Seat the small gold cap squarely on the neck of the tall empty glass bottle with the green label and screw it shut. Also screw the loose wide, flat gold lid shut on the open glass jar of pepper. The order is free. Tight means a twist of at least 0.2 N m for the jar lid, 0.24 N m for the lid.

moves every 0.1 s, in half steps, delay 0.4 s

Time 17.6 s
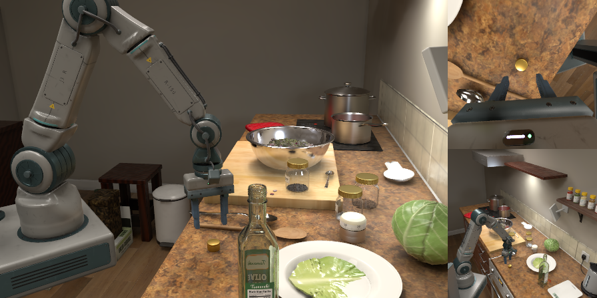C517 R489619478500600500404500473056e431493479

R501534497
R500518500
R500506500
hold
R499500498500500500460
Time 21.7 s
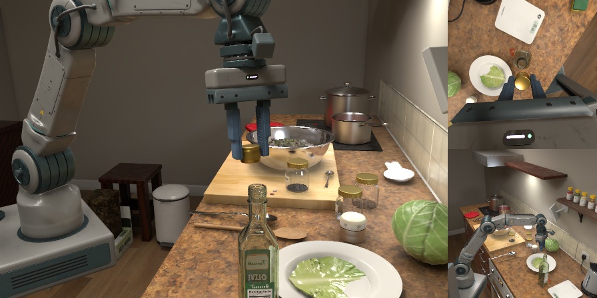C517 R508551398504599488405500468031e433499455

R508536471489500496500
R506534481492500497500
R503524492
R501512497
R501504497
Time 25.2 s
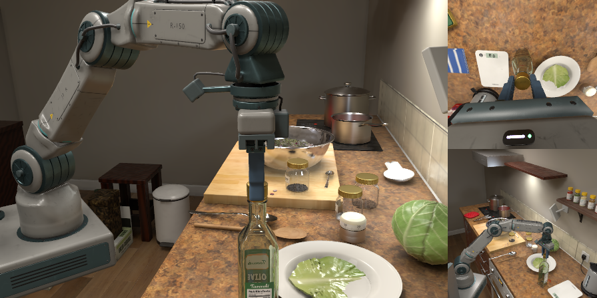C517 R510563392500600500516500599031e446509452

R505526496503604501500
R505528496503604501500
R503530496501604502500
R504530498501604502500
R503530496501604502500
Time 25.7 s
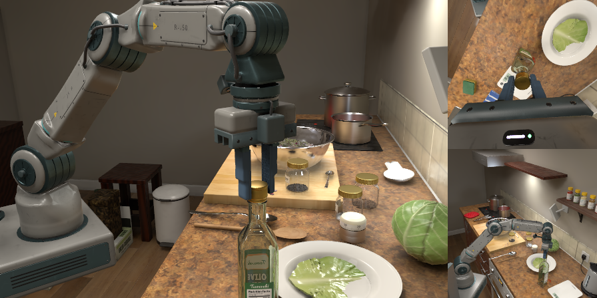C517 R510564392500600500585500553031e449510456

R503528496503596501500
R503528496503586501500
R503528496501574502500
R503528496501564502500
R503528496501554502500e516514510
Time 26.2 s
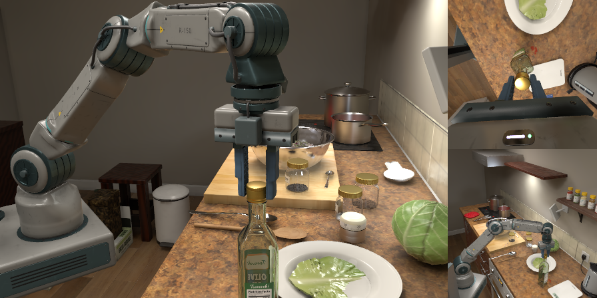C517 R511564392500600500592500462031e453512458

R503524496501548502500e516514510
R502522499501540502500
R502522499503530501500
R503522501503516501500
hold
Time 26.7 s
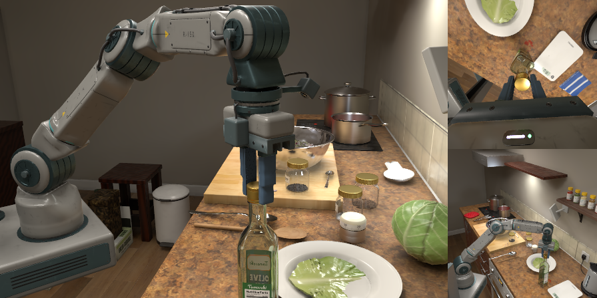C517 R511565392500600500551500414032e455514460

R505522502501502502500
hold
R503520501
R503514501
R503506501500502500500
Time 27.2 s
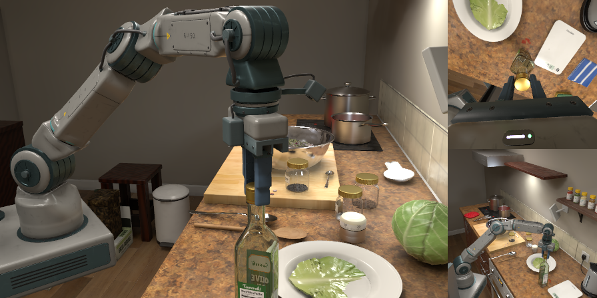C517 R510565391500600500531500405031e457515461

R501500502
R500496500500496500500
R500496500500478500500
R500496500499460498500
R498496501499450498500
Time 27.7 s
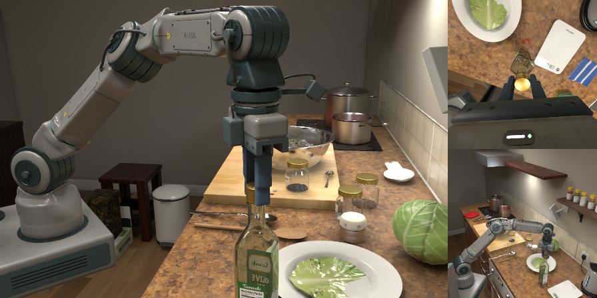C517 R510565392500600500530500405031e457515461

R498498501500452500500
R500500500501470502500
R500502500500490500519
hold
hold
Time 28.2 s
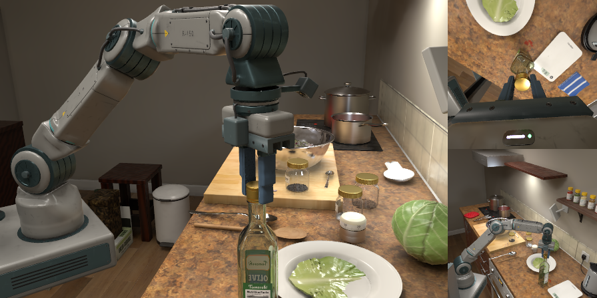C517 R510565392500600500557500418031e455513461

hold
R500498500
R500484500
R499472498
R499468498
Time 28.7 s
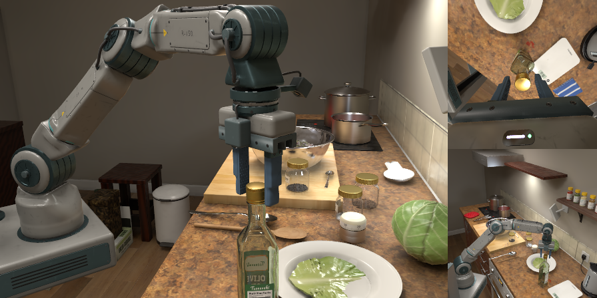C517 R510565392500600500564500423050e455513460

R498472501
R499484503
hold
hold
R500500500500500500462
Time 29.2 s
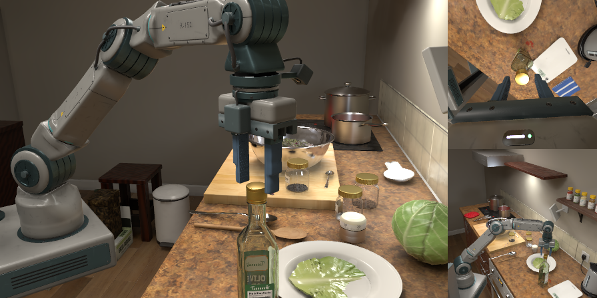C517 R510559391500600500564500423050e454513459

hold
hold
hold
hold
R502506499
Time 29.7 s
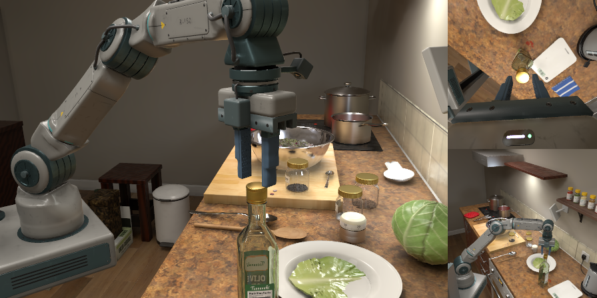C517 R510558392500600500564500423025e454513459

R502510499
R502512499
R502510499
R502514499501500502500
R503522496
R503530496
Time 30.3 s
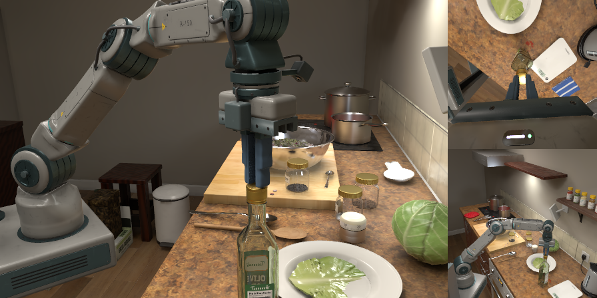C517 R511559391500600500564500423012e454513459

R505536496
hold
hold
R505536496504520503500
R505536496504542503500
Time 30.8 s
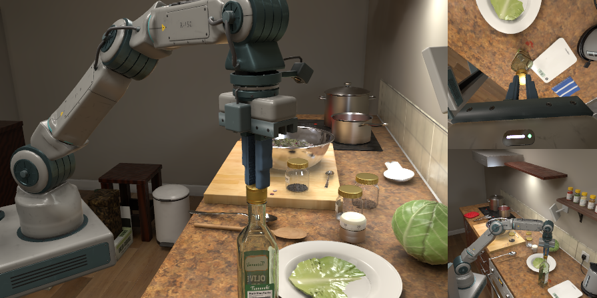C517 R511560391500600500564499423012e454513458

R505536496502548504500
R504536498501544502500
R504536498501528502500
hold
hold
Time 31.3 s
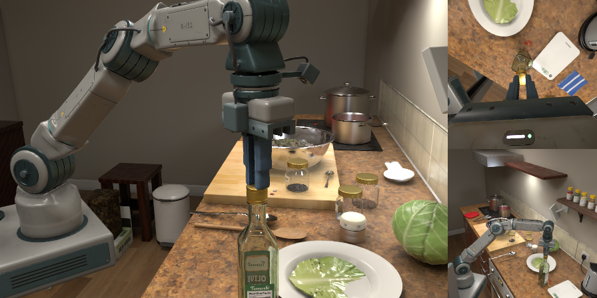C517 R511560391500600500548500413012e455514458

R504526498
R502514499
R502508499
R500502500500502500500
R500496500
R500492500500502500533
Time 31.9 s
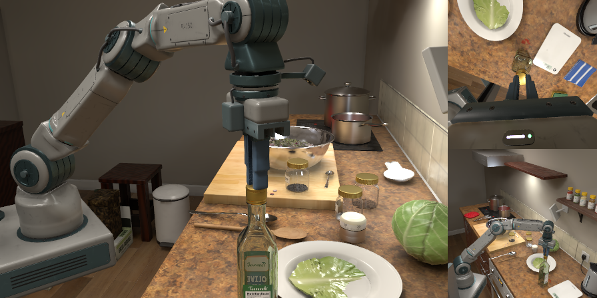C517 R510560391500600500535500406012e456514459

R500488500
R498486501500500500540
R492474506499500498540
R484458512500500500540
R476444519
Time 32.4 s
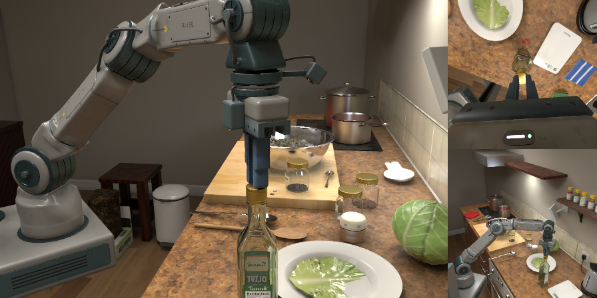C517 R510559391500600500533500406026e455514458

R472442520500500500503
R476454519
R482468513
R492484506
hold
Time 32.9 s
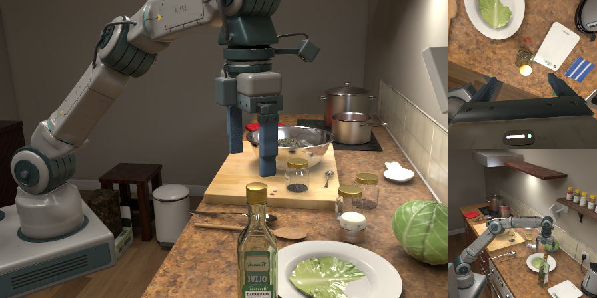C517 R507550393500600500533500406106e452511459

hold
hold
hold
hold
hold
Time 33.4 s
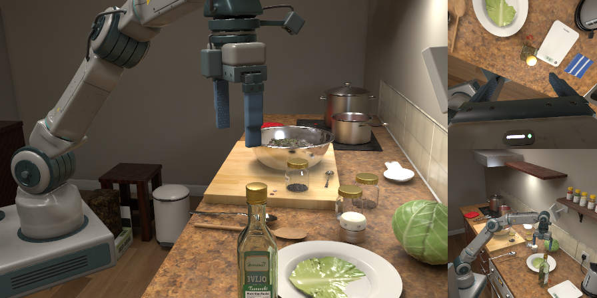C517 R504542396500600500533500406109e449507462

hold
hold
hold
hold
hold
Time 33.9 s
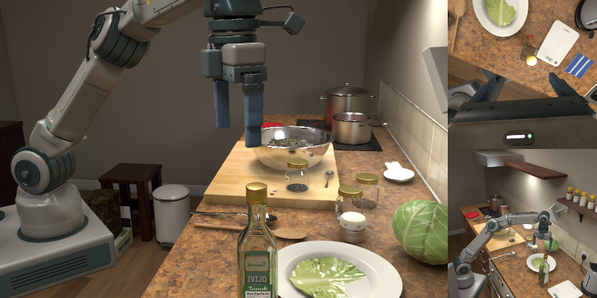C517 R504542396500600500533500406109e449507462

hold
hold
hold
hold
hold
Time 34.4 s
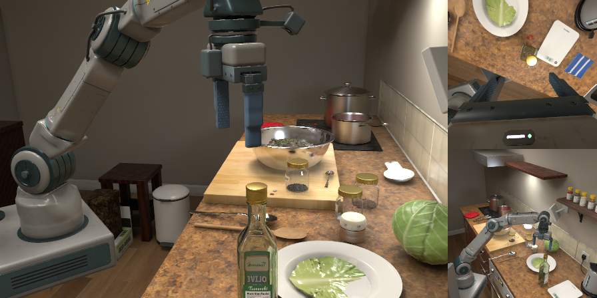C517 R504542396500600500533500406109e449507462

done
